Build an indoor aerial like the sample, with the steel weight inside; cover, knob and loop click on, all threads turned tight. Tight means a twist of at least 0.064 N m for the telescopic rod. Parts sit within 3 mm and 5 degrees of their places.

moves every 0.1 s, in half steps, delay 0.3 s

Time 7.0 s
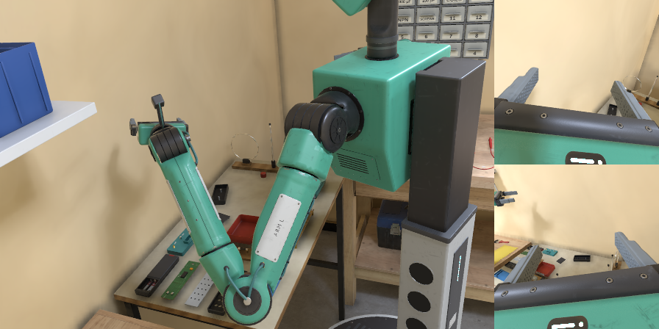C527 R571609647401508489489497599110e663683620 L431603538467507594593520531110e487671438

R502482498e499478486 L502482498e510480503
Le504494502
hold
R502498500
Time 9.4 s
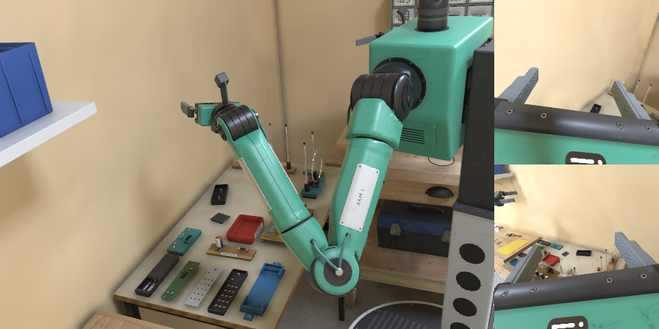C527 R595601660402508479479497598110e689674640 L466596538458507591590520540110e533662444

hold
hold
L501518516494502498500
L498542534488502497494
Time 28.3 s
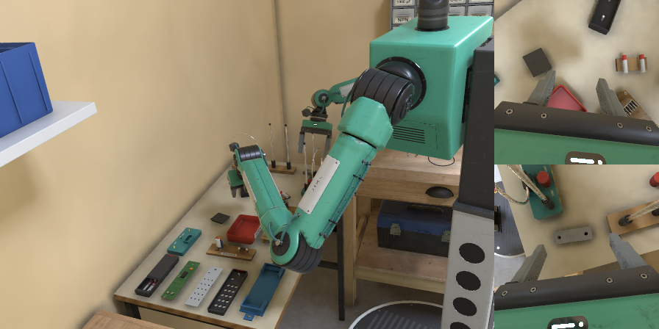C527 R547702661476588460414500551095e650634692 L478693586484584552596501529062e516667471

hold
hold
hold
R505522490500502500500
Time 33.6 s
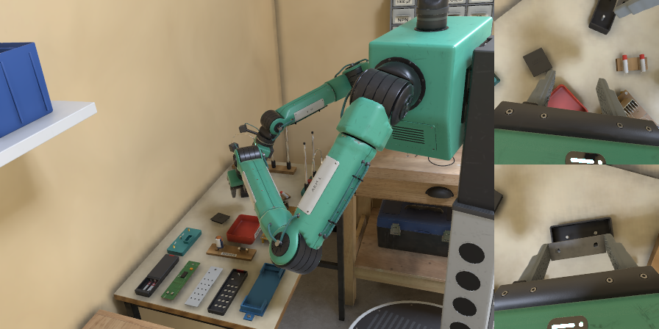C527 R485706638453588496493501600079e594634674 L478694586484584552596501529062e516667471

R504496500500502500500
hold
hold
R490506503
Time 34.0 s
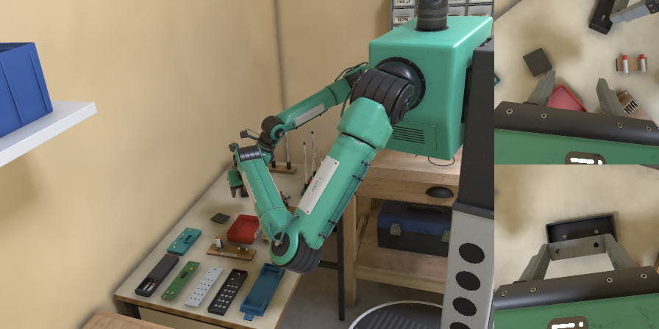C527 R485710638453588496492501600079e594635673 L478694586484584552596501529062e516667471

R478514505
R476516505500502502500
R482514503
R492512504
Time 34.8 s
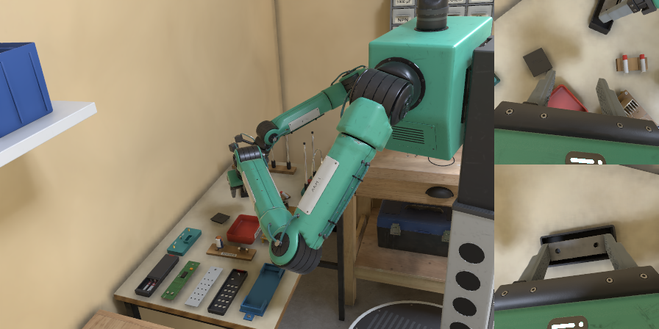C527 R480715639453588497494501600079e590638668 L478694586484584552596500529062e516667471

R504514500
R504508500
hold
hold
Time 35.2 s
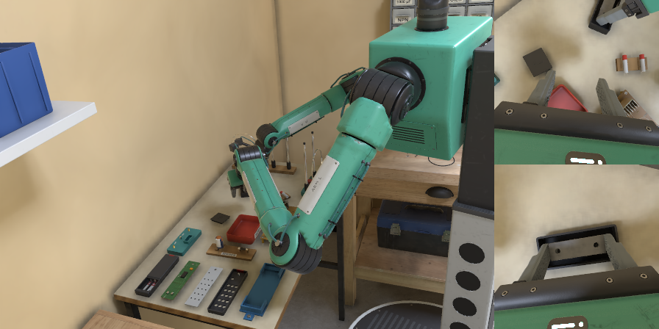C527 R479718639453588497494501600079e589639667 L478694586484584552596501529062e516667471

R502498500500500500510
R502498500500500500508
hold
hold
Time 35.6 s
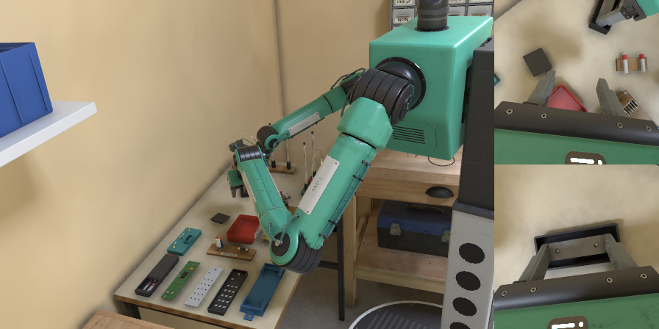C527 R480719639453588497494500600079e589640666 L478694586484584552596501529062e516667471

R504498500
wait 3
Le488490497
Le463464486
R502498500 Le443444481
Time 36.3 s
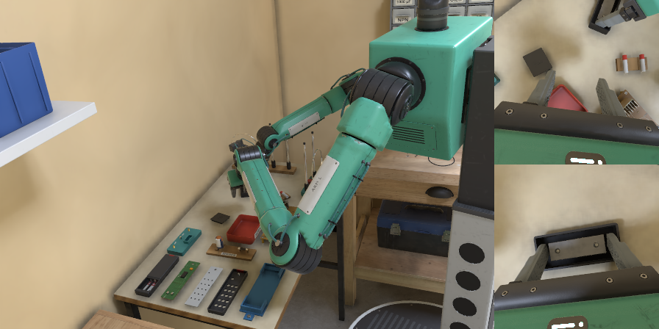C527 R480720639453588497494500600087e589640666 L478694586484584552596501529062e516667471

L502498500e441436483
L504500500e445436487
Le446436491
L504498498e450438495
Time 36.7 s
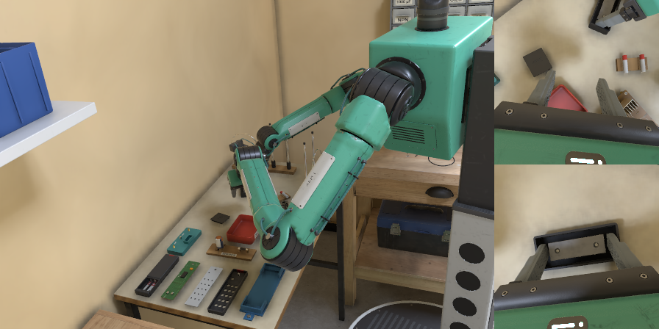C527 R480720639453588497494500600087e589640666 L478693586483584552596501529062e509661468

Le456440500
L504498500e460442504
L504498500e462444508
Le464444508
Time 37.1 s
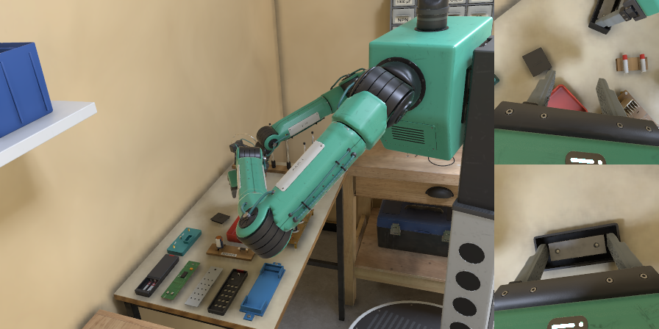C527 R480720639453588497494500600087e589640666 L478694586483584552595501530062e497647465

L504498498500502498500e467446512
Le469446514
Le471448516
Le473450519
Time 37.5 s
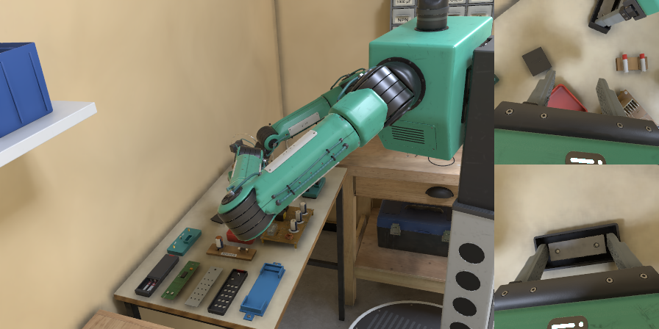C527 R480720639453588497494500600087e589640666 L478694586483583552595501530062e489634466

Le475450521
Le477452523
L504498498e479452525
L504500498498500500500e481456527
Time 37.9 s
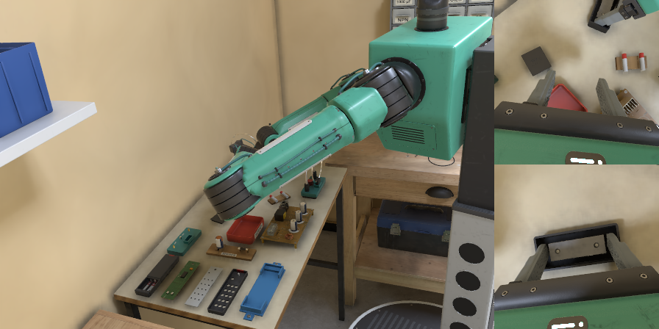C527 R480720639453588497494500600087e589640666 L478694586484583553596500529062e483622468

L502498500e487470519
Le493486510
hold
hold
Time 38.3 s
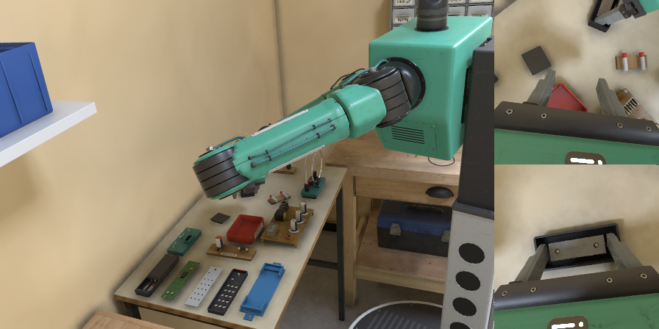C527 R480720639453588497494500600087e589640666 L478694586483583553596500530062e479612473

R504470500 L490502495494484492500
R504438500 L477506489489466481503
R510408499e504456534 L463508484485448475500
R518392493500502500500e508448538 L453510479483434473500
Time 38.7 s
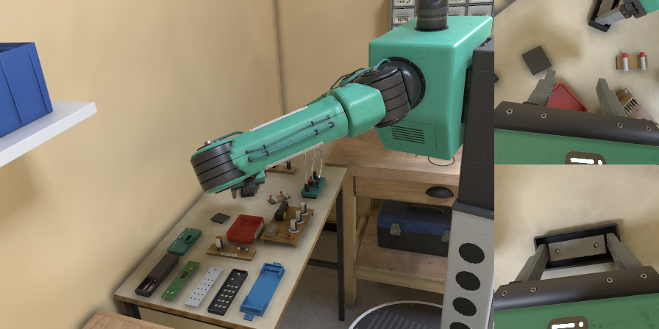C527 R480720639453588497494500600087e589640666 L478694586484584552596500530062e478610474

R529382490500502502500e516448541 L447510477481424473500
R539382486500502502500 L447510475479420477504
R547386484500502502500 L447510475479418483500e492508542
R555390487500502502500 L445510475481416487500e492504544
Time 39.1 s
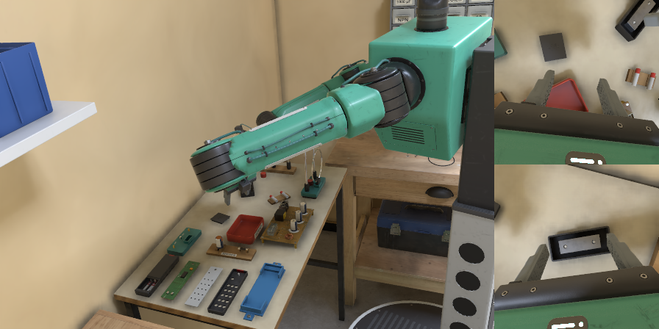C527 R481705639453588497494500600087e591631673 L472695583483590540582490557065e477611476

R572402500500504502500 L445508475482418493500e494508544
R587416513 L445508475482416497504e493508550
R603444530498502502500 L447508475482416503500
R610466542498504502500 L445504475481416509500
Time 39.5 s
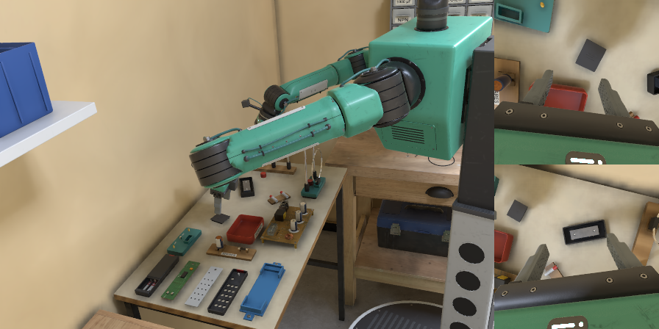C527 R490677636451587499497500600087e597621683 L458698577482597513524492597069e476612484

R613486550500504502500 L445506475481416513500
R611500556500502502500e620488534 L447506475481418519504
R605518562500502502500e621490524 L449506475483424523500
R595536563500504502500e617498514 L453502479485432525500
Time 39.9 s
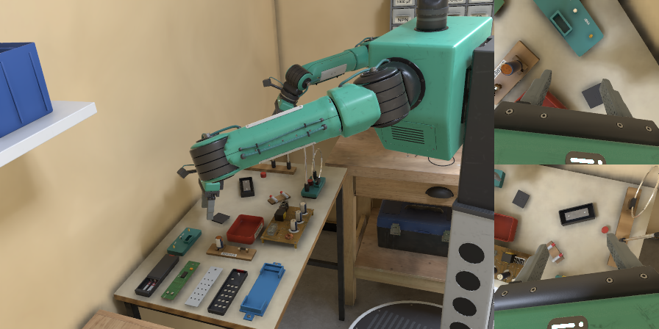C527 R511664642449586500499500600087e616615693 L446700571481597488462504592073e475614493

R579560564e608508506 L463502484489446521500
R561578565500502502500e584514497 L475502487491464518500
R539588560500504502500e556520493 L486500491495482510500
R523588551500502502500e532524492 L496498498498494504500
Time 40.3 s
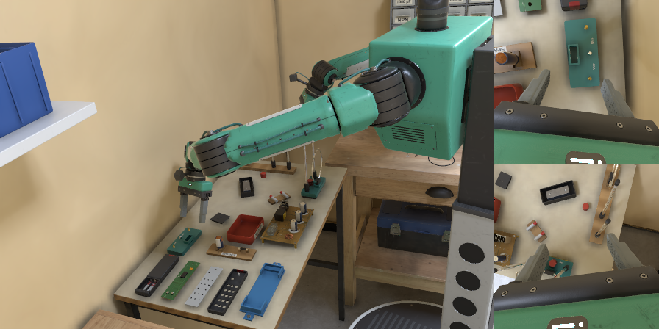C527 R533667655447585501502500600087e642613699 L435702566481591464417505555077e475617505

R514574541500502502500e516522493
R508552528e506514496
R503526512
R502506502
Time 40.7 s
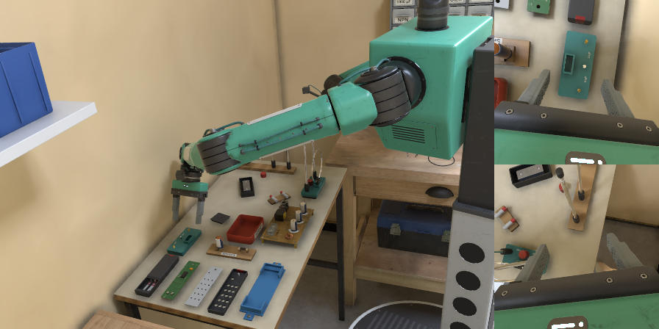C527 R542686668446584502503500600087e657617698 L431702565481588457408500539077e476618510

hold
hold
hold
hold
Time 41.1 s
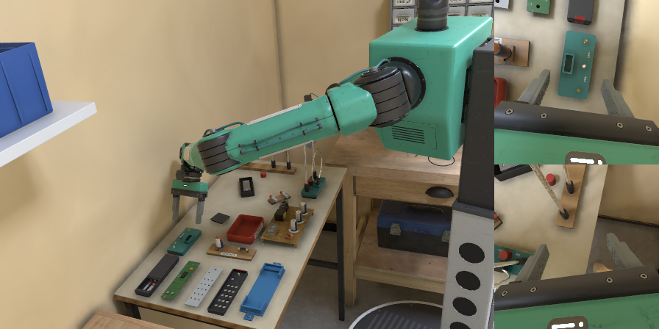C527 R544693672446584502504500600087e658619697 L431702565481588456408500539077e476619510

R500498498
R500498496
hold
R500498498
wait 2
L497518488
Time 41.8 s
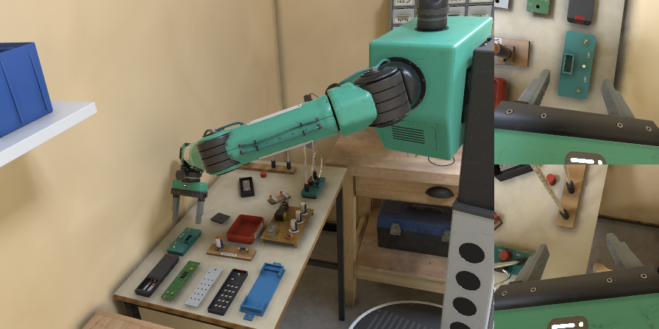C527 R543693672446584502504500600087e658619697 L431702565481588457408500539077e476618510

L491538477502498500497
L490548471
L491548474
L493542478
L495534482
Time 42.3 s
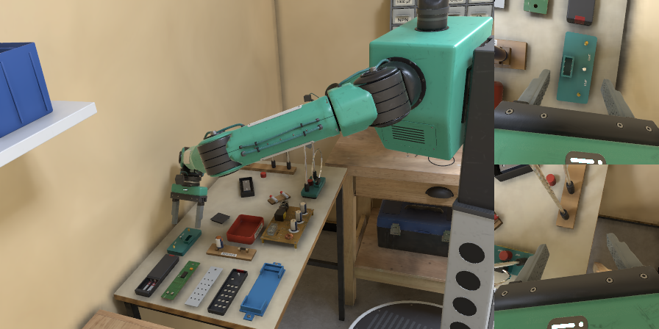C527 R543693672446584502504500600087e658619697 L430707563481588457408500539075e476620509

L497518490500500500500
hold
hold
L502496500500500500460
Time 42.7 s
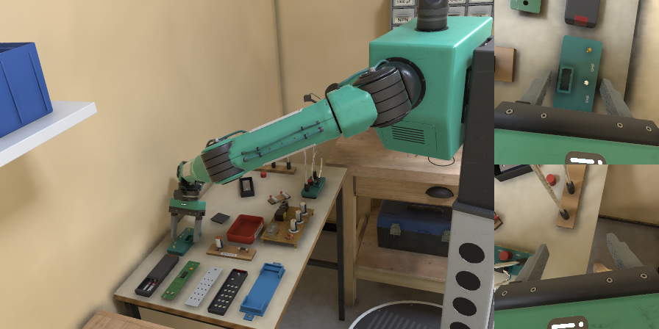C527 R543693672446584502504500600087e658619697 L428716558482588457408500538074e478625509

L502496498500500500460
L502498498500500500460
L502498498500500500490
L502498500502500500490
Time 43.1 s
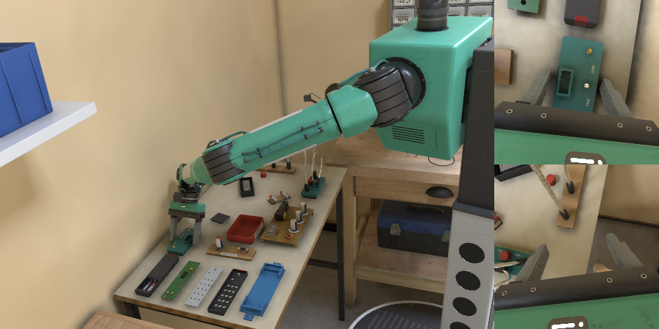C527 R543693672446584502504500600087e658619697 L428717557482588457408500538073e478625509

L502498500502500500490
L502498498500500500500
hold
hold
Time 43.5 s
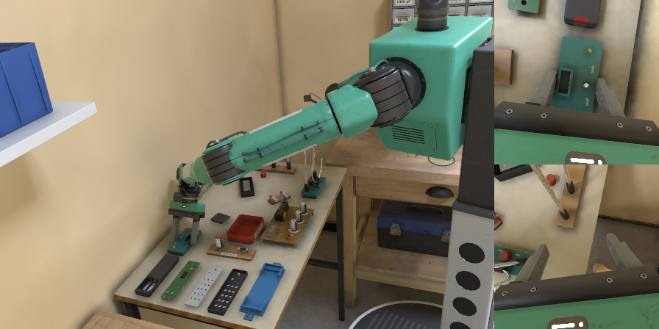C527 R543693672446584502504500600087e658619697 L428717557482589457408500538058e478625509

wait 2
L500470498
L504442500500502498500
L518422509503516490500
L537420520507534482500
L558446535511558475500e490462467
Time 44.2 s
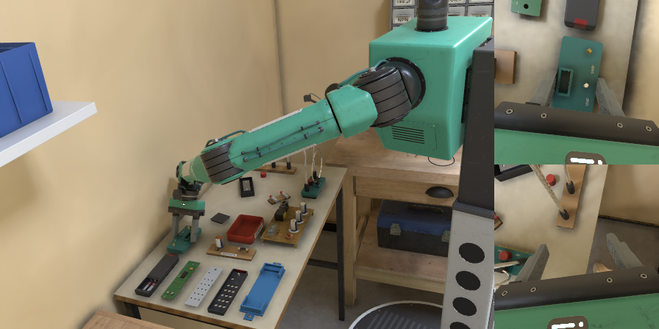C527 R543693672446584502504500600087e658619697 L428713557482588457408500539058e477624508

L576478546514578469500
L583494553516586469500
L583500555517588473500
L579500556519590479500
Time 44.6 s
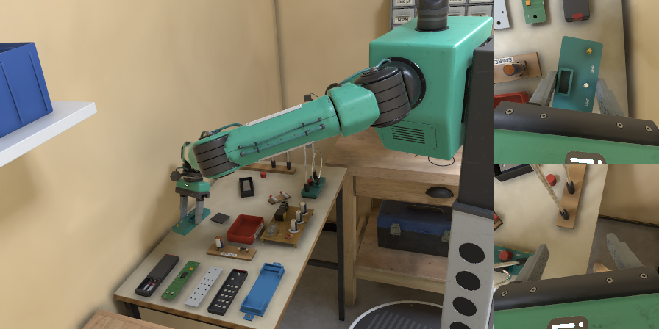C527 R543693672446584502504500600087e658619697 L437700564483593469427509567058e475615500

L577500562521590485500
L568500568521590491500
L562498571520592495500e499502514
L556496577522592501500e499502520
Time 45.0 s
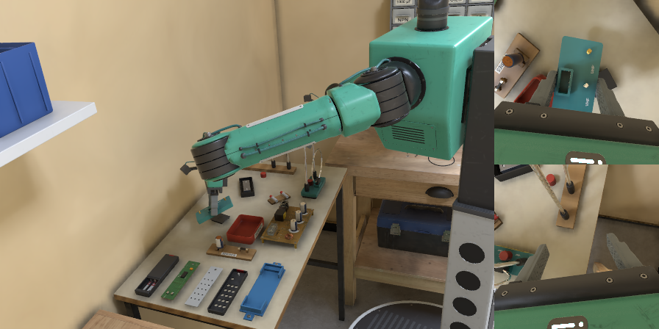C527 R543693672446584502504500600087e658619697 L454700576487599492487506599058e475614495

L554496583524592505500e501506524
L549496587525590511500e502512530
R502498498 L543496588527588517500e502512534
L539496586527584521500e502510538
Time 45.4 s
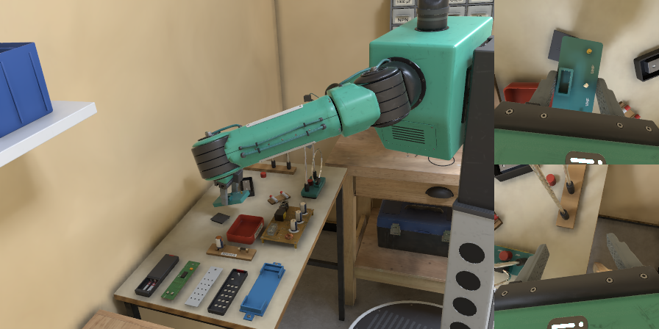C527 R543693672446584502504500600087e657619697 L467700593491598515553492584058e475615496

L534498578525576523500e502508538
L529502562521558521500
L520508541515540517500
L511506519507520510500
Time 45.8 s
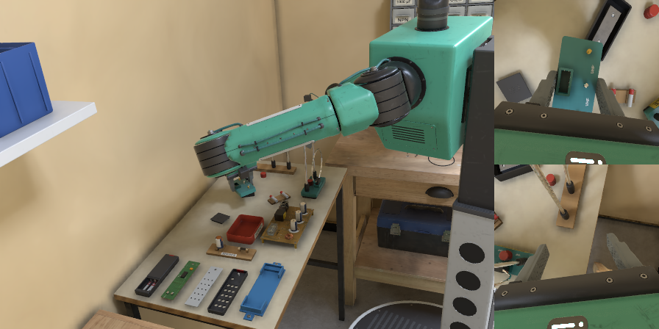C527 R543693672446584502504500600087e658619697 L476699612495592538594491533058e475617503

L504500504
hold
hold
L497508522
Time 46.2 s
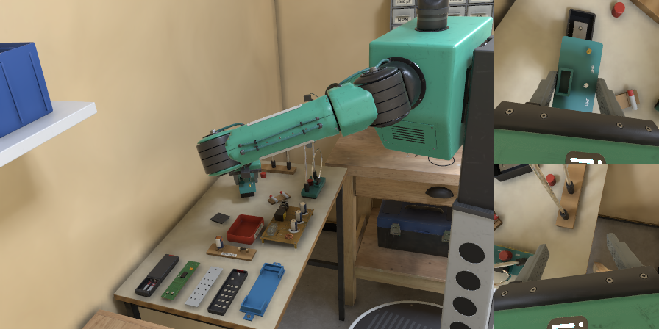C527 R543693672446584502504500600087e658619697 L479701620496588547600500508058e476619508

L495518548
L494528568
L492532578
L494528568500498502500
L495522548500498502500
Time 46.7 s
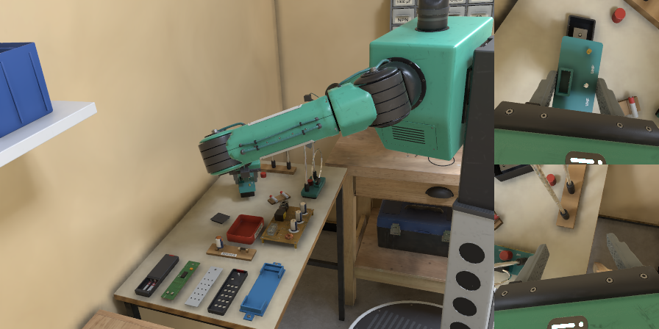C527 R543693672446584502504500600087e658619697 L478703626497588547600500508058e477621514

L497522524
L500520506
L500512496
hold
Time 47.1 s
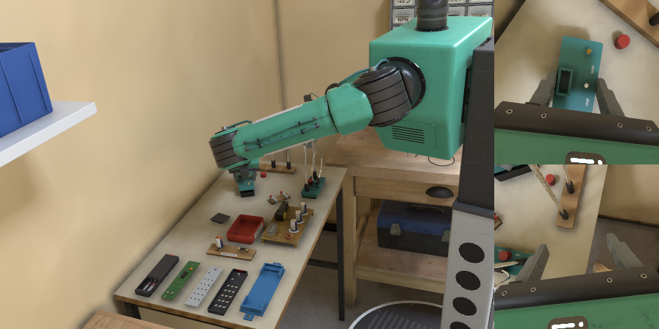C527 R543693672446584502504500600087e658619697 L477710640496589546600500508058e481626529

hold
hold
L500502496
hold
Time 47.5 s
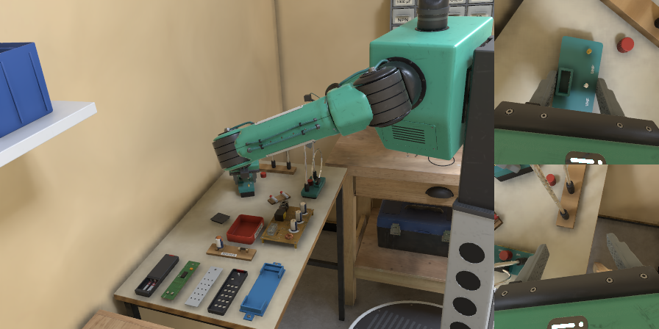C527 R544693672446584502504500600087e658619697 L476712641496588546600501509058e483627530

hold
hold
L500502494
hold
hold
hold
L500504494
hold
hold
L500502494
L500502496
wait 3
L500506496
L500510496
L500514496
L500518496
L500522496
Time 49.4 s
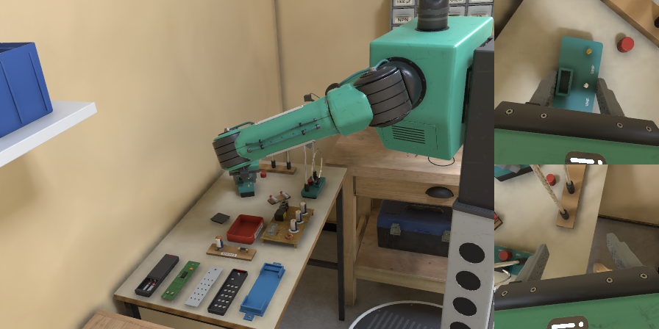C527 R544693672446584502504500600087e658619697 L476712641496588546600500508058e483627530

L500526496
L500530496
L500534496
L498500500500500500500
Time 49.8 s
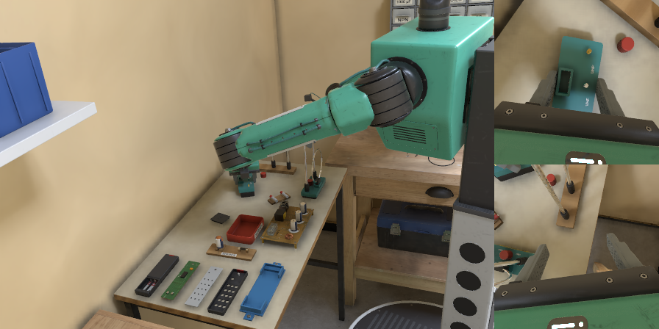C527 R544693672446584502504500600087e657619697 L476712641496588547600501508058e483628530

L498500498498500500500
L500502498
hold
hold
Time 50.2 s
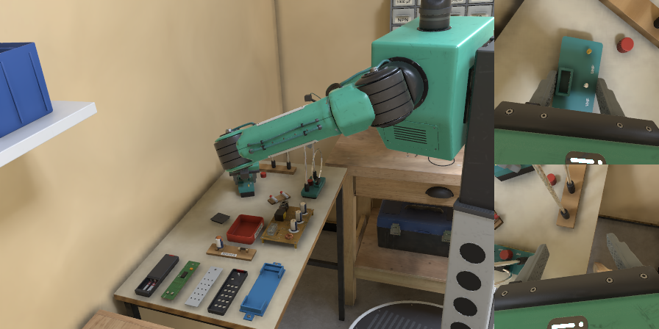C527 R544693672446584502504500600087e657619697 L476712641496588548600500508058e483628530

hold
L502498494496500500500
L500496494
hold
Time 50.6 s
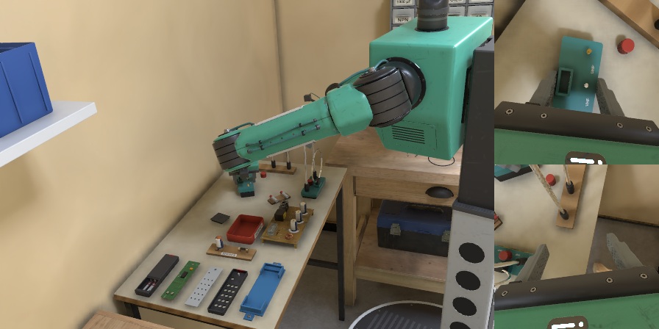C527 R544693672446584502504500600087e658619697 L476712642496588547600500509058e483628530

hold
hold
L502488492
L503478484500500502500
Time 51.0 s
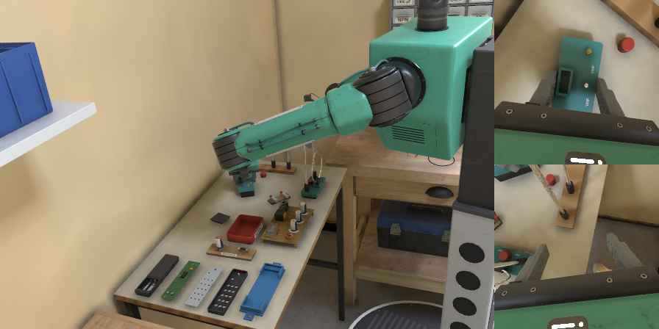C527 R543693672446584502504500600087e658619697 L476712641496589546600500508058e483627530

L504472468
L505470452
L505466438
L506462432
